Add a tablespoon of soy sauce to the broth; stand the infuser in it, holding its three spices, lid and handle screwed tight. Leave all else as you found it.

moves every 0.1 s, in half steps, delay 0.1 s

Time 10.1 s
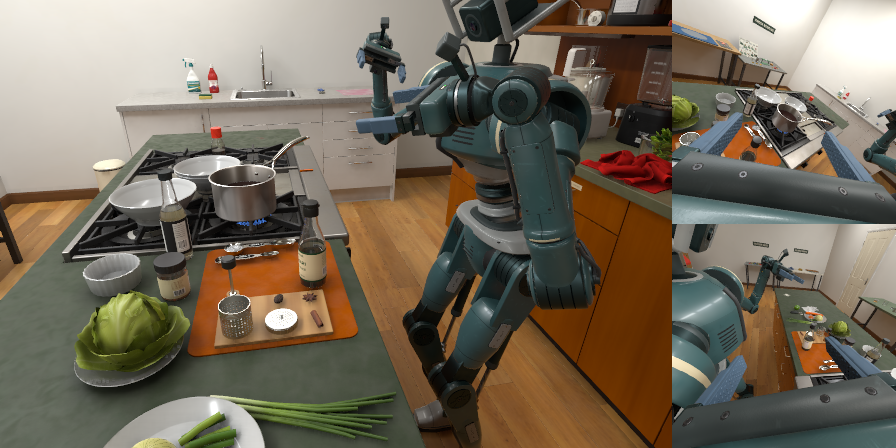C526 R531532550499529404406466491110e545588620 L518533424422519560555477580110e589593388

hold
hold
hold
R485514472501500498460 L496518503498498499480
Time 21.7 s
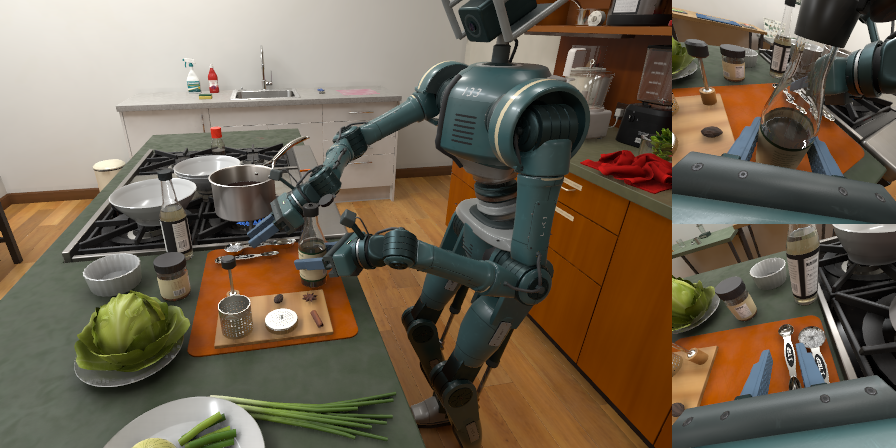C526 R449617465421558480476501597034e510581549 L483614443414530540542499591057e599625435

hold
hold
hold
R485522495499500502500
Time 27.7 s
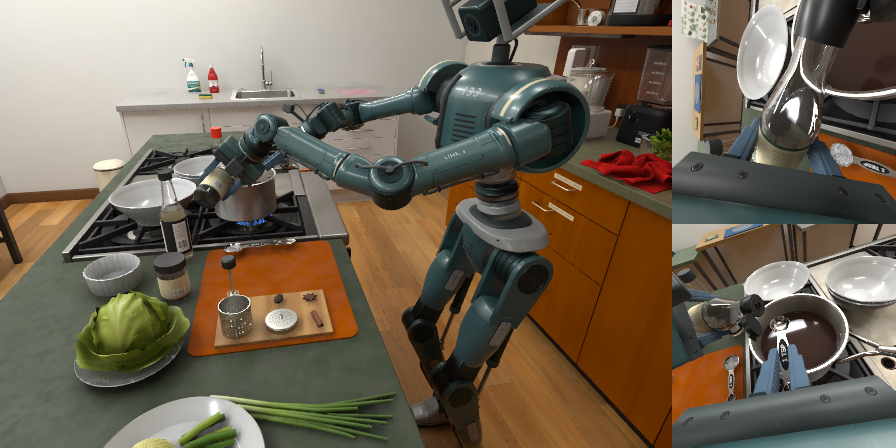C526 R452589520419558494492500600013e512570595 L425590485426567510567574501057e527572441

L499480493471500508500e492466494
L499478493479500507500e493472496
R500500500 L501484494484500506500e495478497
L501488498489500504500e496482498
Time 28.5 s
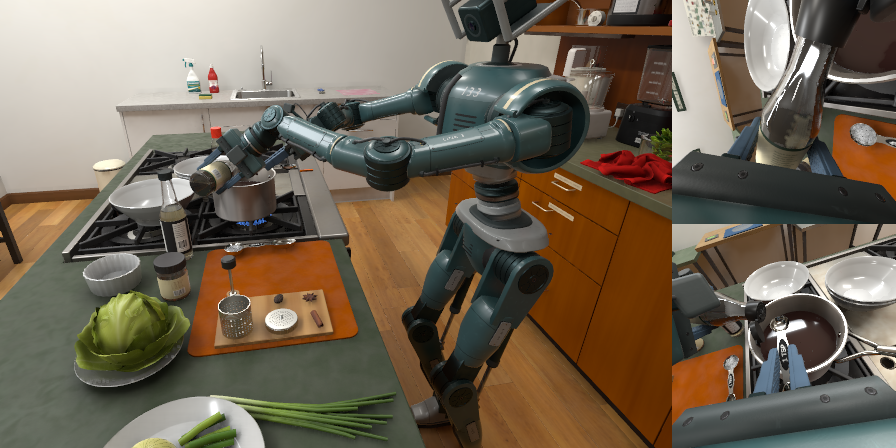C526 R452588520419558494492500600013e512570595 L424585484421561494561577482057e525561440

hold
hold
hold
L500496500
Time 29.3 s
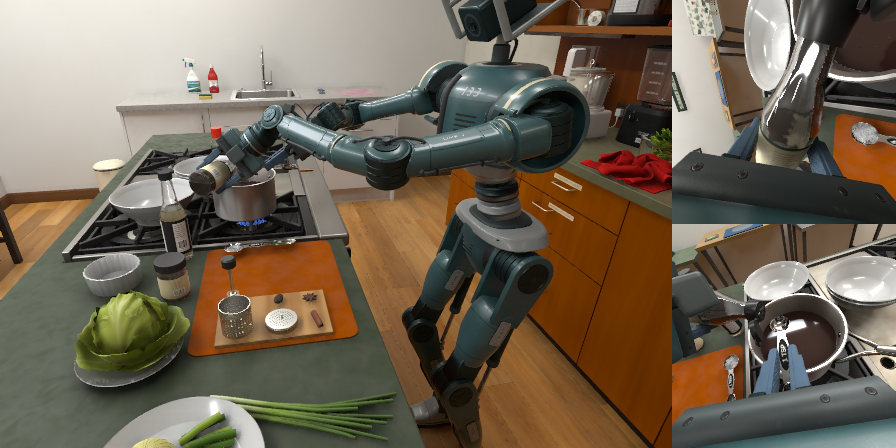C526 R452589520419558494492500600013e512570595 L424585484421561494561577482057e525561440

Le496484498
hold
hold
L500496500
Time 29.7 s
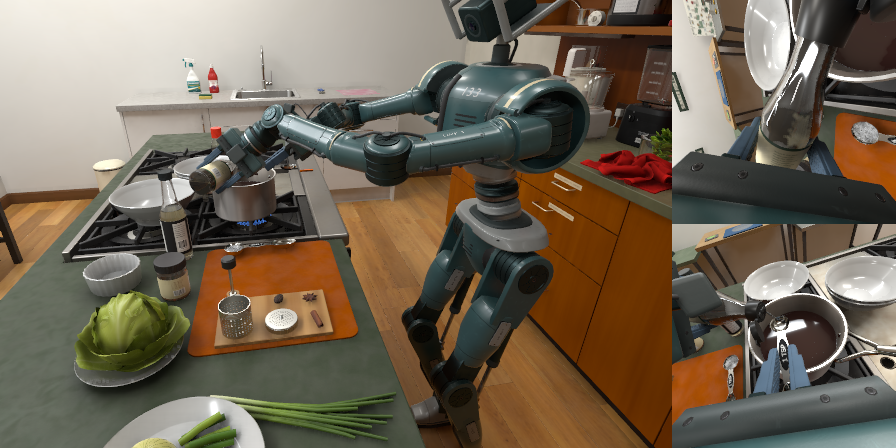C526 R452589520419558494492500600013e512570595 L424585484421561493561577481057e525559439

hold
hold
L502498501
hold
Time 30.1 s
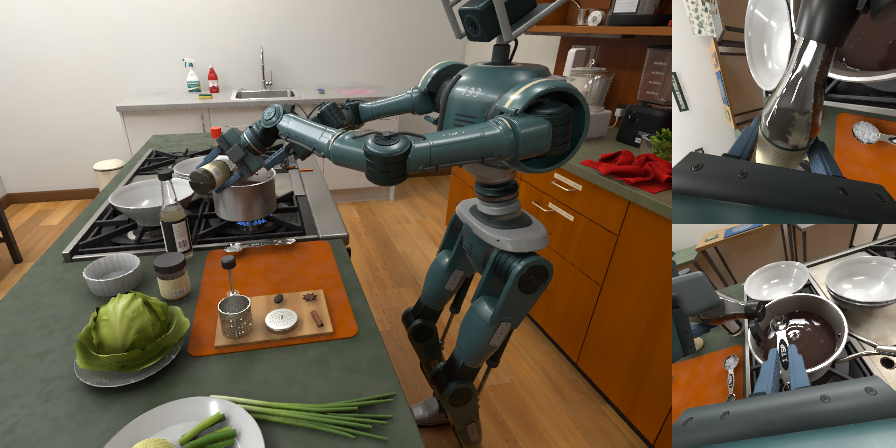C526 R452588520419558494492500600013e512570595 L424585484421561493561577481057e525559440

hold
hold
L500496500497500501500
hold
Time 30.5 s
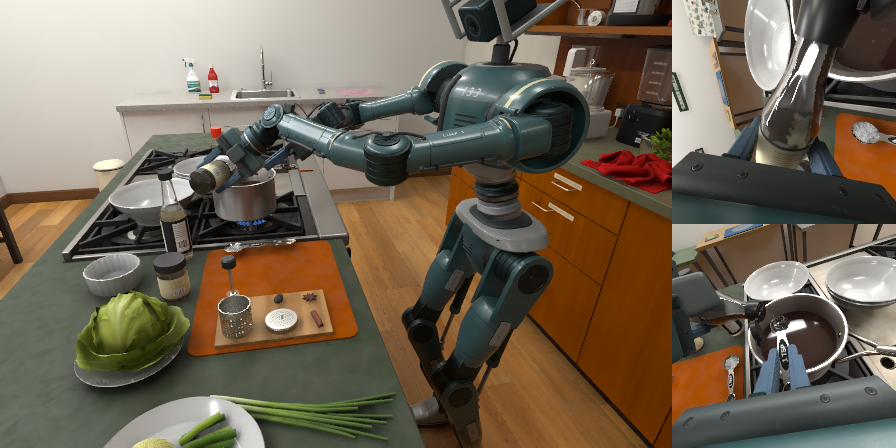C526 R452588520419558494492500600013e512570595 L424585484421561493561577481057e525559439

L502496501
hold
hold
hold
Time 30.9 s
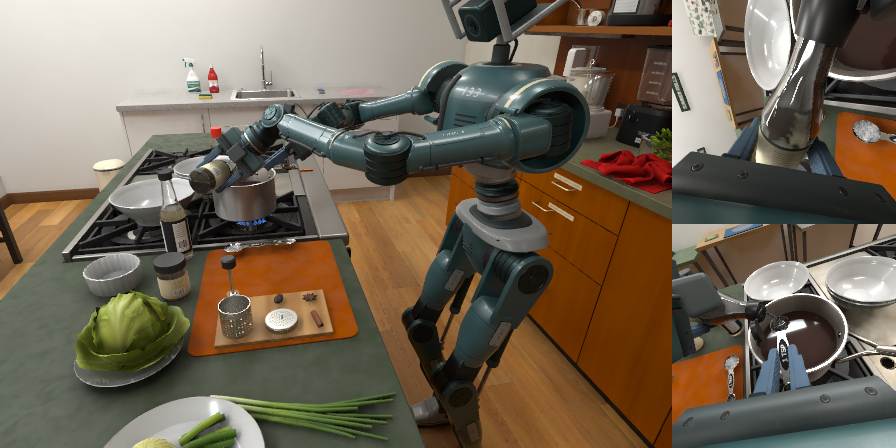C526 R452589520419558494492500600013e512570595 L424585484421560492561577480057e525559440

hold
L502502501505500498500
L502508501510500498500
L502510501510500498500
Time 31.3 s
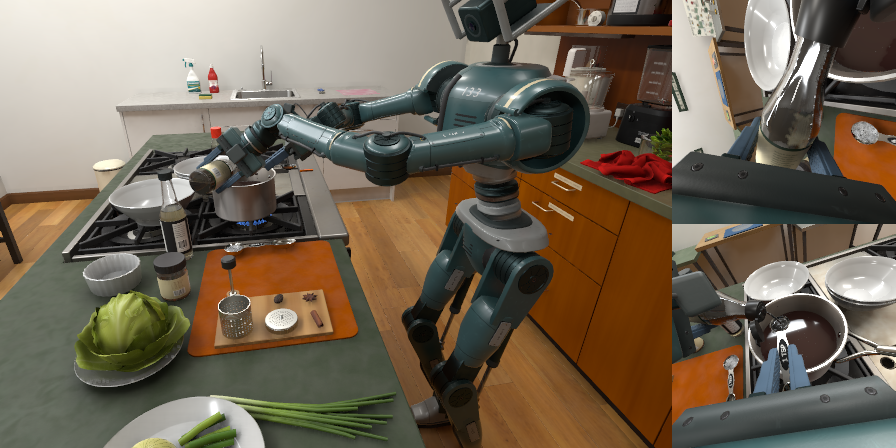C526 R452589520419558494492500600013e512570595 L424585484421561494561577482057e525559439

L501510503510500498500
hold
L502500501503500499500
hold
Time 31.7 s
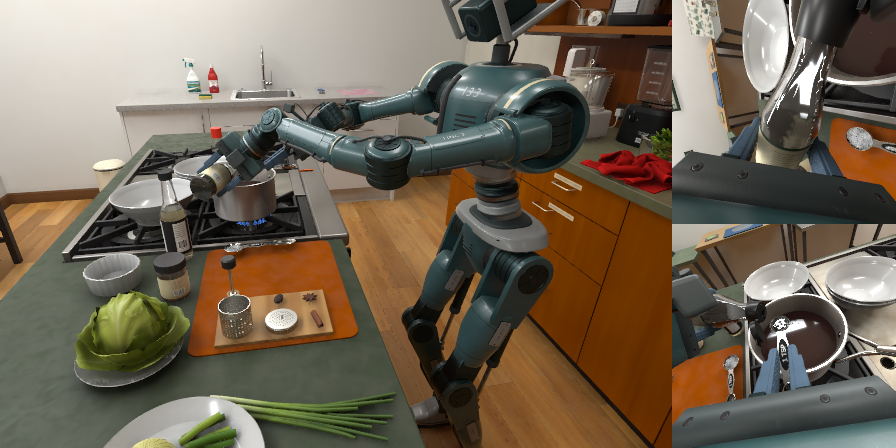C526 R452589520419558494492500600013e512570595 L424587484422562497562577486057e525561439

hold
hold
hold
hold
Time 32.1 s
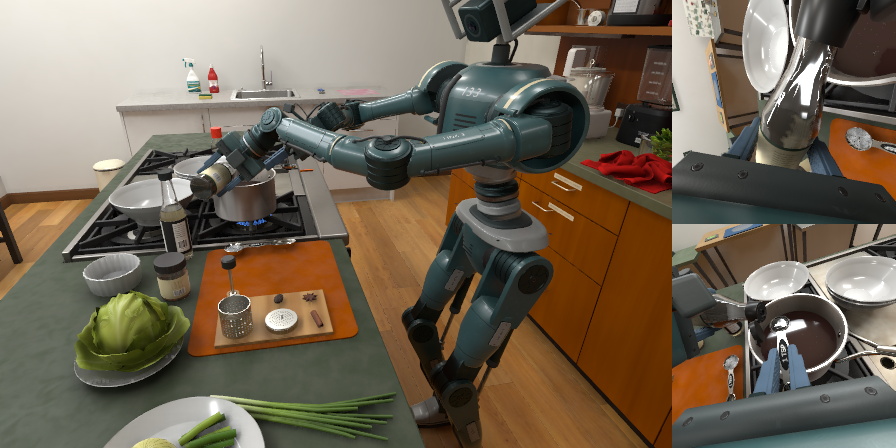C526 R452589520419558494492500600013e512570595 L424587484422563497562577486057e525561439

hold
hold
hold
hold
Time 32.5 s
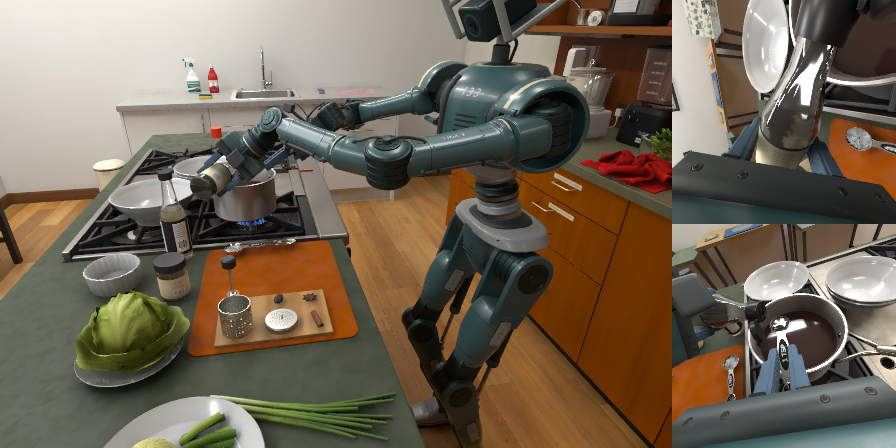C526 R452589520419558494492500600013e512570595 L424587484422563497562577486057e525561439

hold
R502498501464524496500
R502498501430550493500
R500498500418560491500
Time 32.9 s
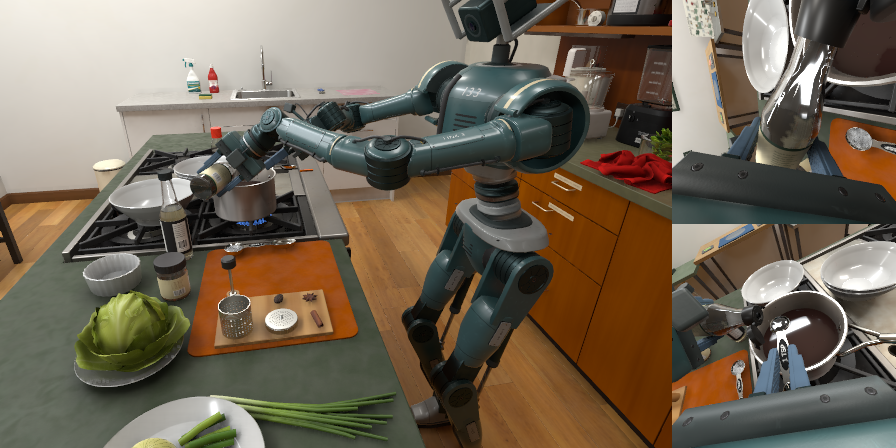C526 R452588520419558493505518598013e512572595 L424587484422563497562577486057e525561439

R500498500418560491500 L500498500
R500500500418560491500
R500500500418560491500
R500498500418560491500
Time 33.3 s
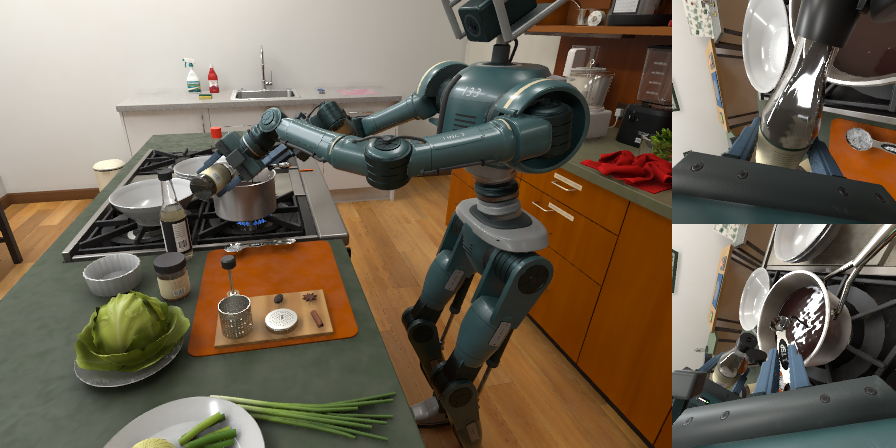C526 R452589520419559494545568557013e515583591 L424587484422563497562577486057e525561439

R500498500418560491500
R500498500417558493500
R499498502423556494500
R501498503453534495500
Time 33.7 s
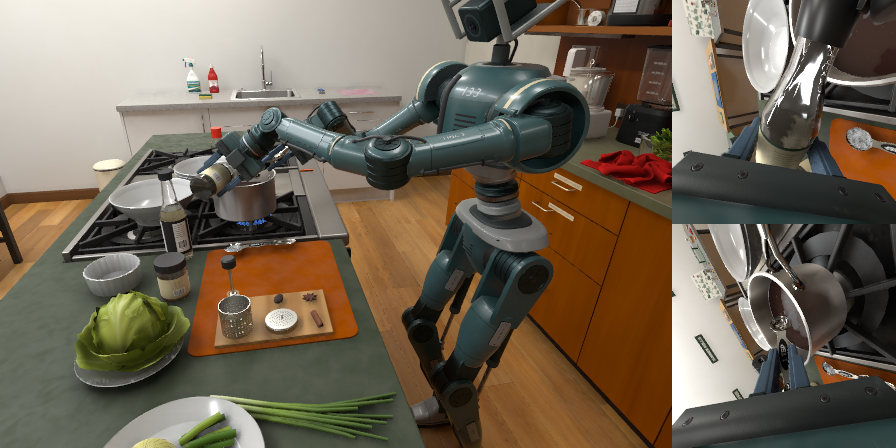C526 R452588520419558493559579484013e520594583 L424587484422563497562577486057e525561439

R502500501489508499500
R501500498533476505500
R501500498567452508500
R500500500581442508500
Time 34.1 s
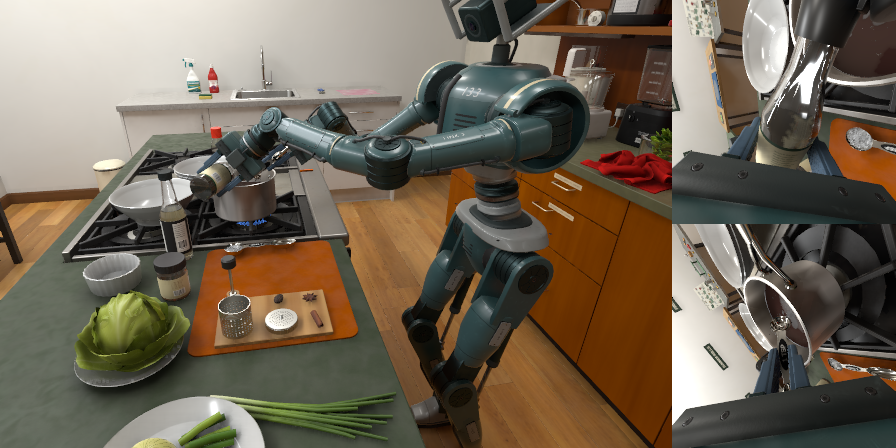C526 R452588520419558494558581489013e521596582 L424587484422563497562577486057e525561439

R502500501583440507500
R502500501585440508500
R501500498582440509500
R500500500582440509500
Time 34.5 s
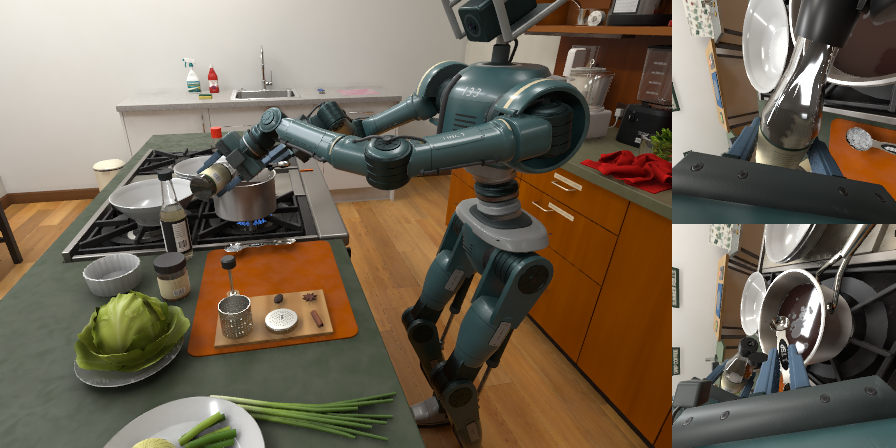C526 R452588520419558494546570555013e516585590 L424587484422563497562577486057e525561439

R502500501582440509500
R502500501582440509500 L501490498495500502500
R500500500576444508500 L501484498489500504500
R500500500547466505500 L502482501488500503500
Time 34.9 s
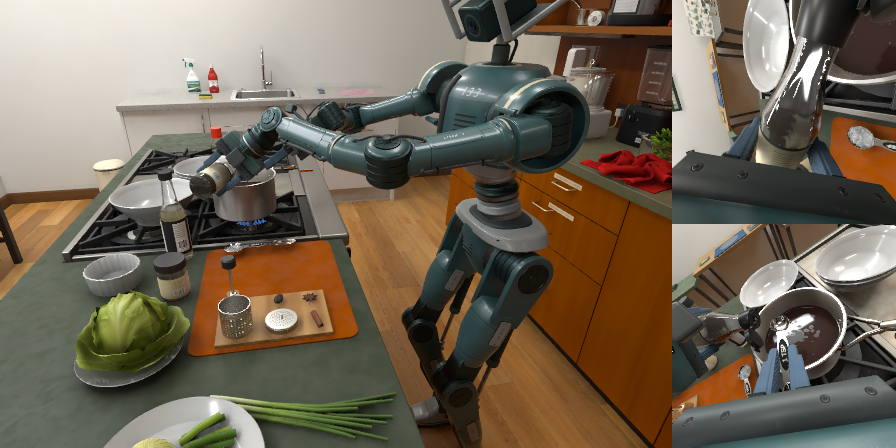C526 R452588520419558493502514599013e513573595 L424586484422562495562577484057e525560439

L500486500490500502500
R502500501502500501500
L501498498499500502500
R501500498500500500500
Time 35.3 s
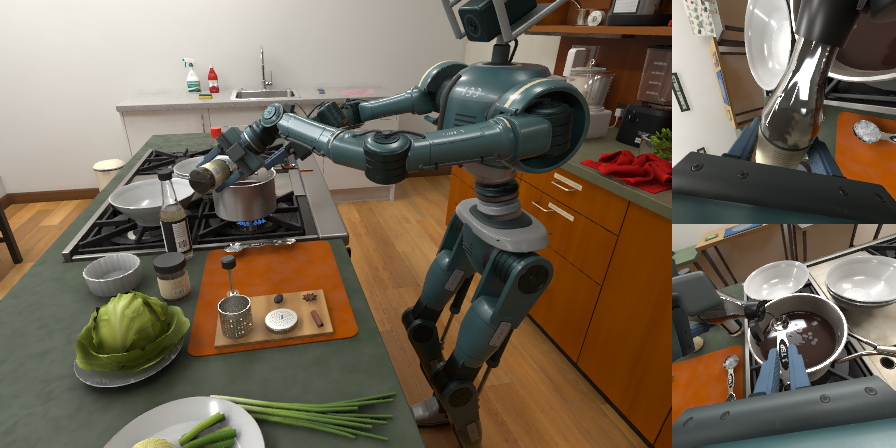C526 R452588520419558494492500600013e512570595 L424584484421561492561577480057e524558440

hold
hold
hold
R502498501
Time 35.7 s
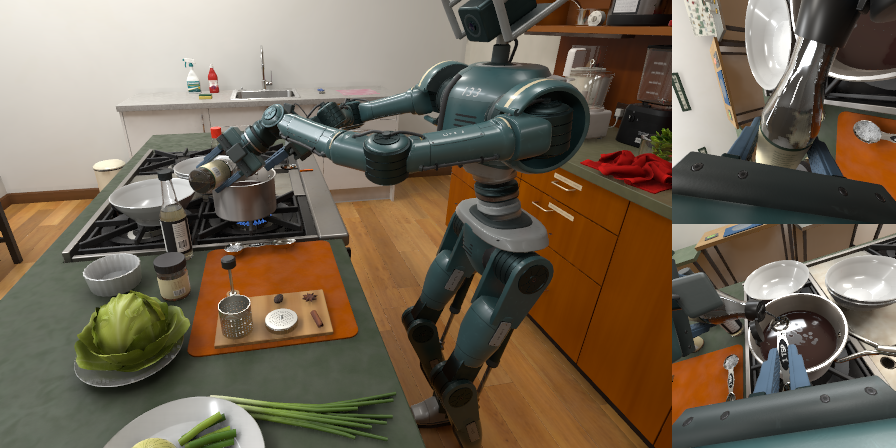C526 R452589520419559494492500600013e512570595 L424584484420560492560577479057e525559440

hold
hold
hold
hold
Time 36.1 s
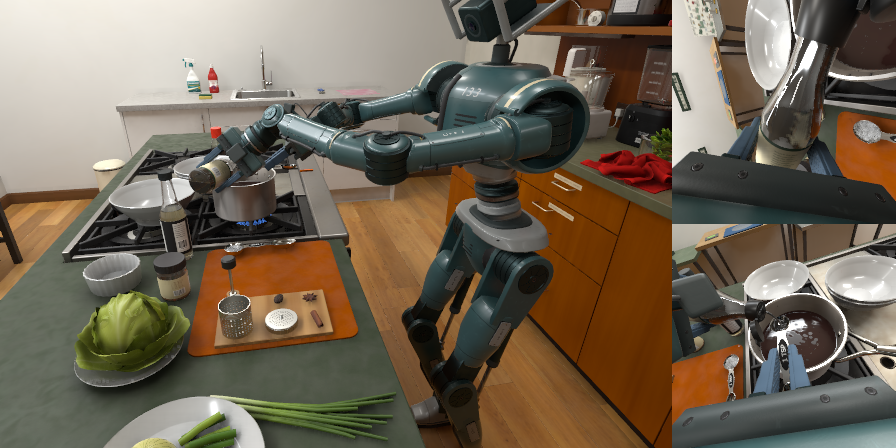C526 R452588520419559494492500600013e512570595 L424584484420560492560577479057e525559440

hold
hold
L502498501
L502508501511500496500
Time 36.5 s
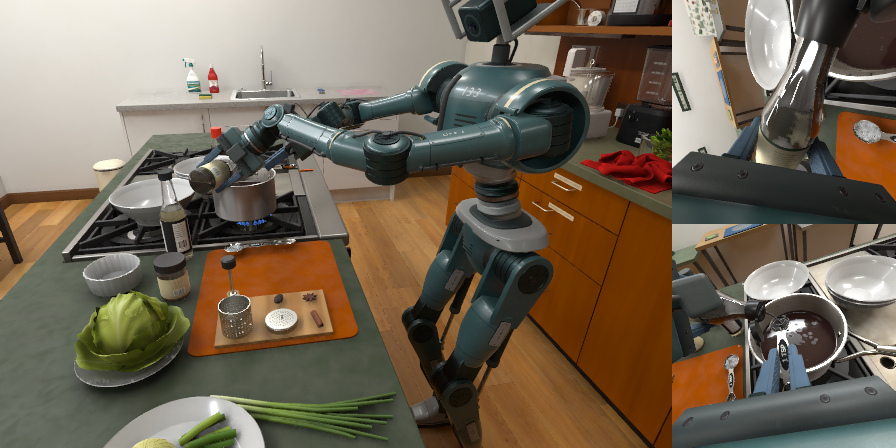C526 R452588520419559494492500600013e512570595 L424584484420560492560577480057e525559440

L501518503518500495500
L502514501512500497500
hold
hold
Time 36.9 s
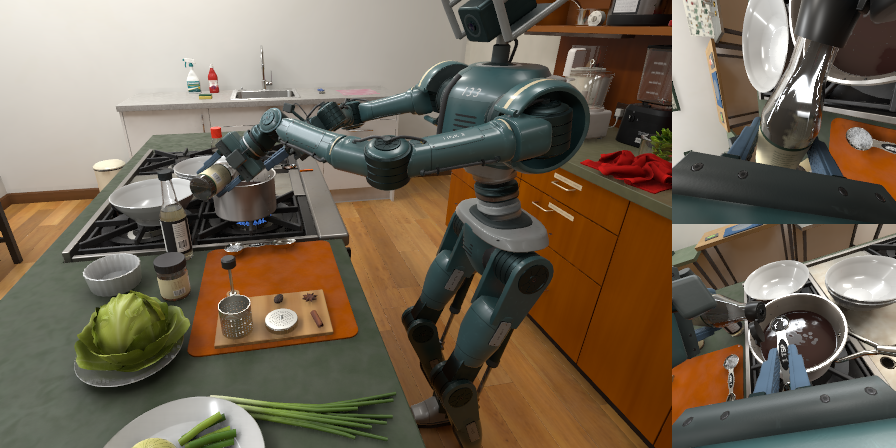C526 R452589520419559494492500600013e512570595 L424587484422563497562577486057e525561438

hold
hold
hold
hold
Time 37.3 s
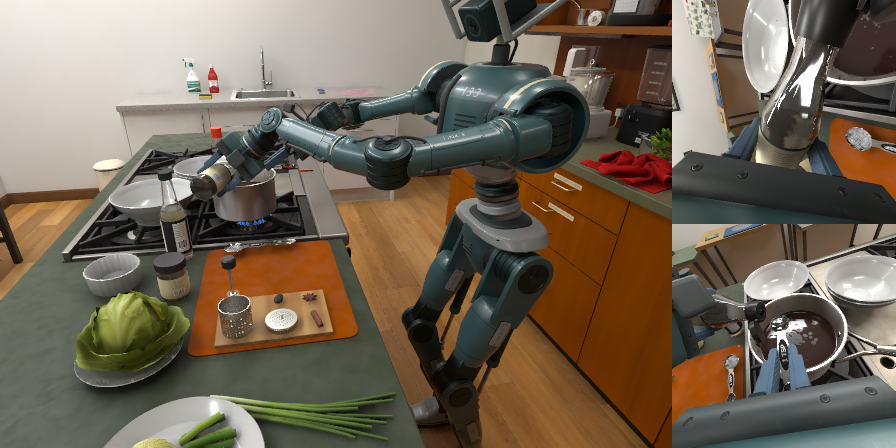C526 R452588520419559494492500600013e512570595 L424587484422563497562577486057e525561438

hold
hold
hold
hold
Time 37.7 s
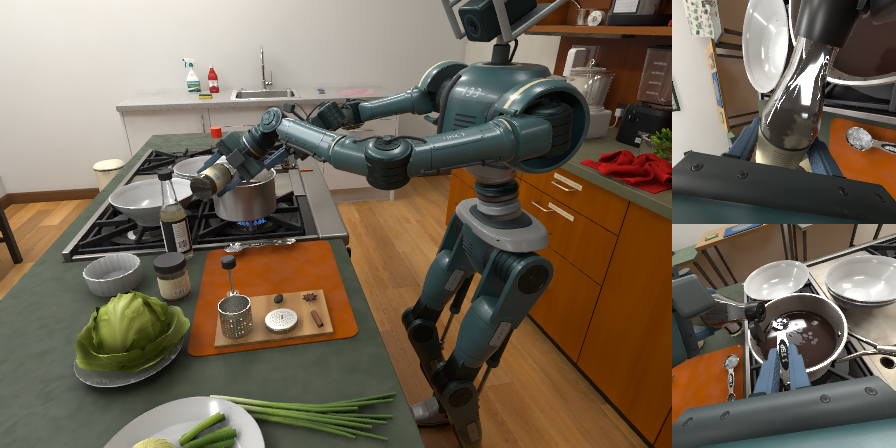C526 R452588520419559494492500600013e512570595 L424587484422563497562577486057e525561438

R500498500466524497500
R500498500430550493500
R500500500418560491500
R500500500418560491500
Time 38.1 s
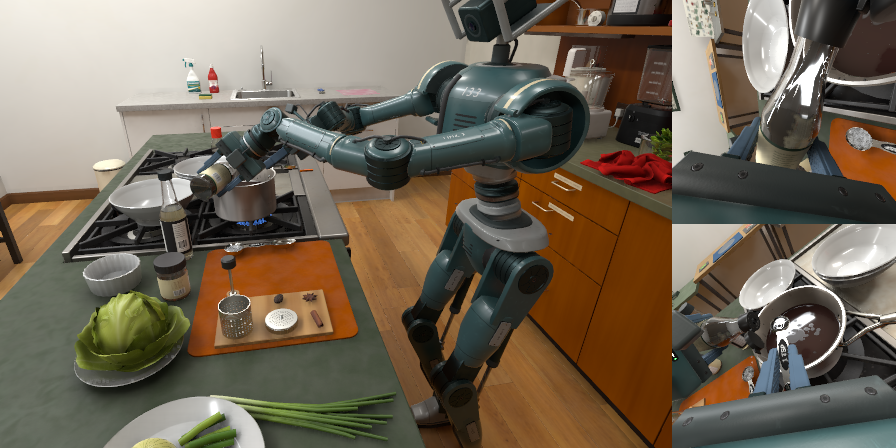C526 R452588520419559493516533593013e513574594 L424587484422563497562577486057e525561438

R500498500418560491500
R500498500418560491500
R500498500418560491500
R502500501418560491500
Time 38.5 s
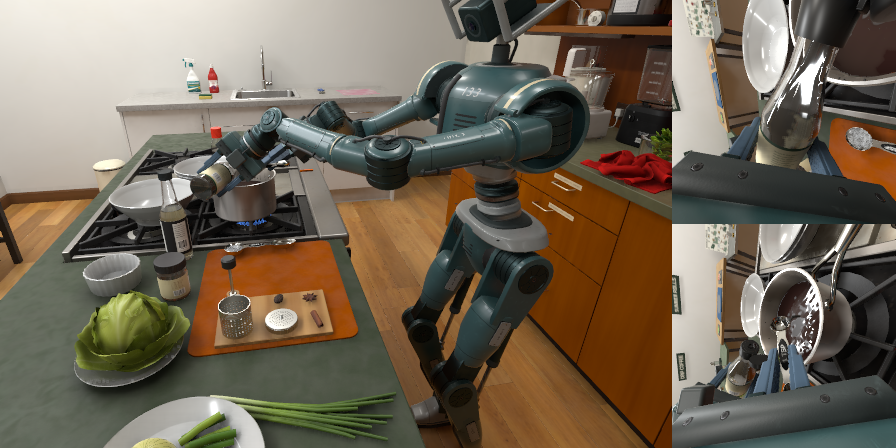C526 R452588520419559493552575540013e516585589 L424587484422563497562577486057e525561438

R500498500417560493500
R500498500423556494500
R502500501453534495500
R502500501489508499500
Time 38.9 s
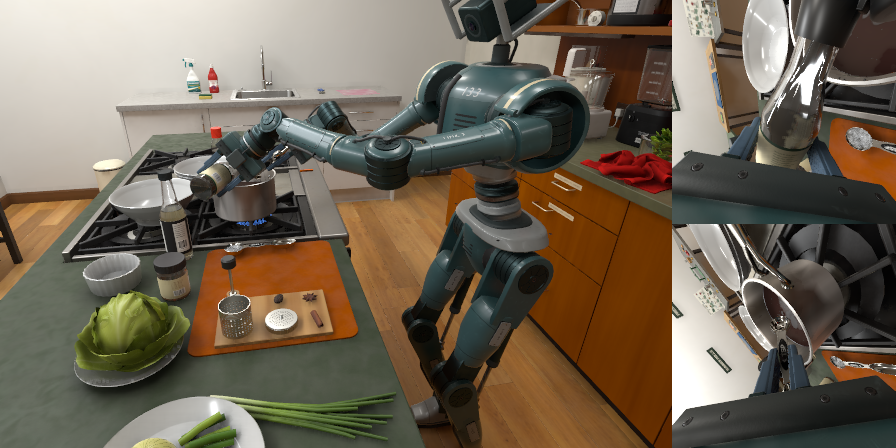C526 R452588520419558494558578475013e521596581 L424587484422563497562577486057e525561438

R501498498533476505500
R501498498567450508500
R500500500581442508500
R500502500583442507500
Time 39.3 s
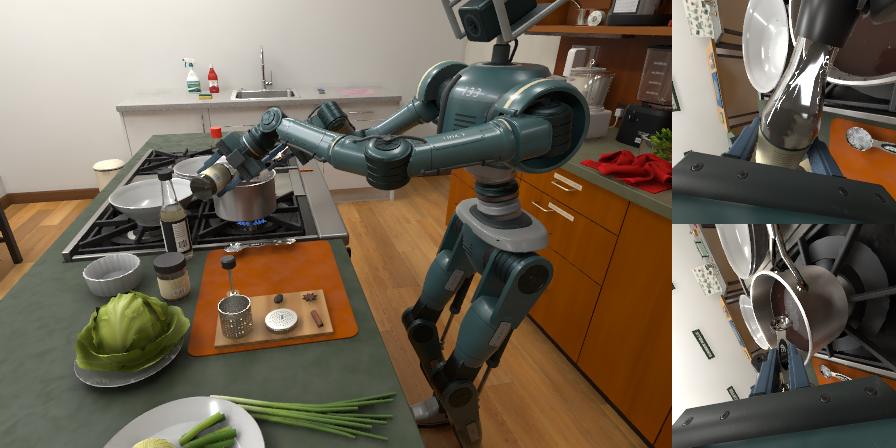C526 R452588520419558494557581509013e519593585 L424587484422563497562577486057e525561438

R500500500582440509500
R502500501582440509500
R502500501582440509500
R502500501582440509500 L500496500
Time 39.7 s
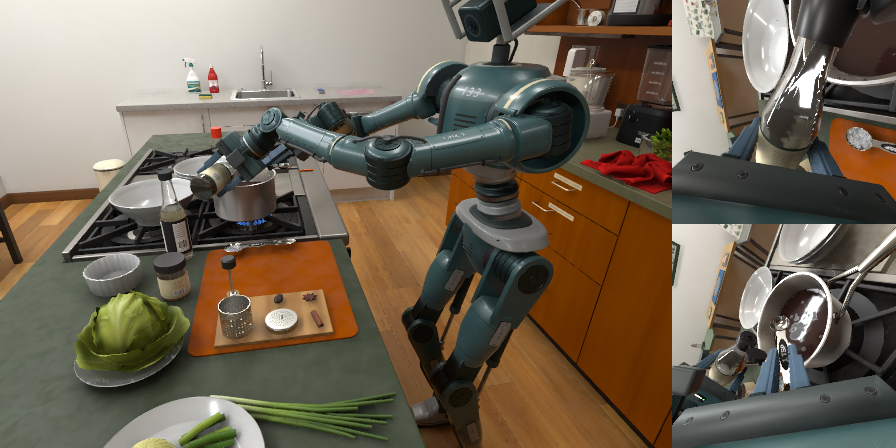C526 R452588520419558494534555576013e515581591 L424587484422563497562577486057e525561438

R502500501582440509500 L500490500495500502500
R501500498578444509500 L500482500488500503500
R500500500548466506500 L501482498488500503500
L501488498492500503500
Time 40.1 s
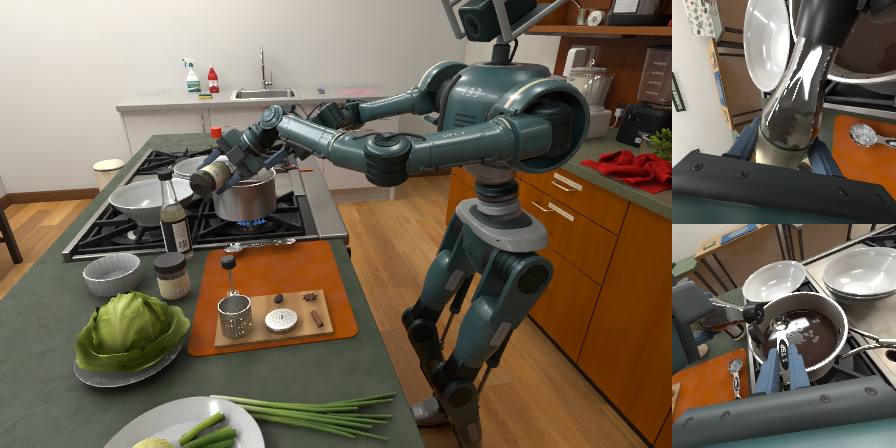C526 R452588520419558493494502600013e512571595 L424585484421561493561577481057e525559439

L501494498496500503500
R500498500500500500500
hold
hold
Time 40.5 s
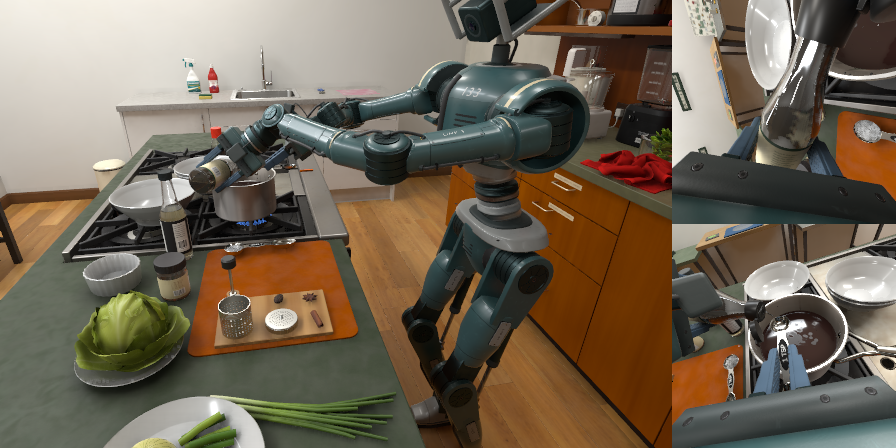C526 R452588520419558493492500600013e512569596 L424584484420560492560577479057e525559439

hold
L502498501
hold
hold
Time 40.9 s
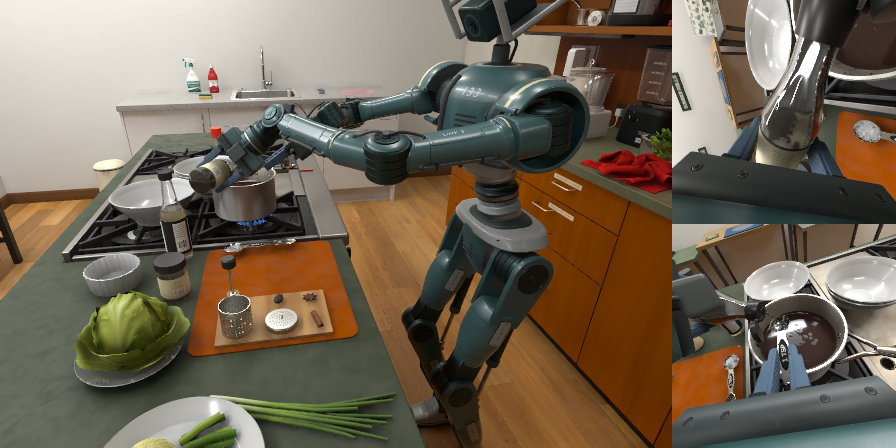C526 R452588520419558493492500600013e512569596 L424584484420560492560577479057e525559439

hold
hold
R502500501
hold
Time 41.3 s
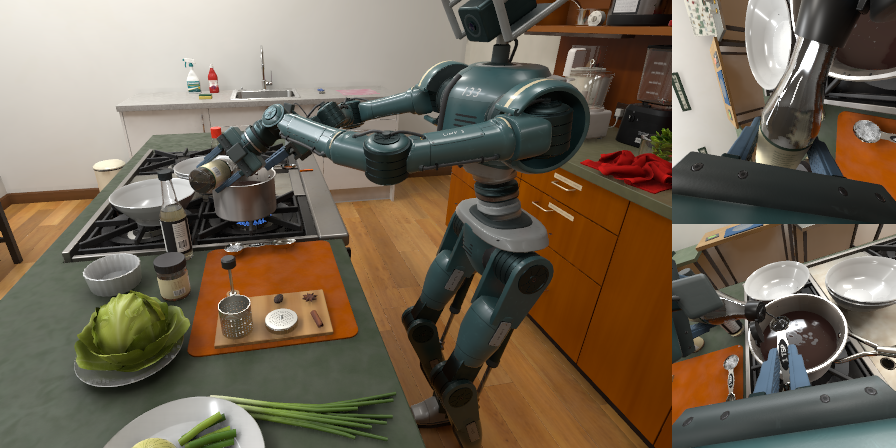C526 R452588520419558493492500600013e512569595 L424584484420560492560577479057e525559439

hold
hold
L501508503508500497500
L501518503518500495500
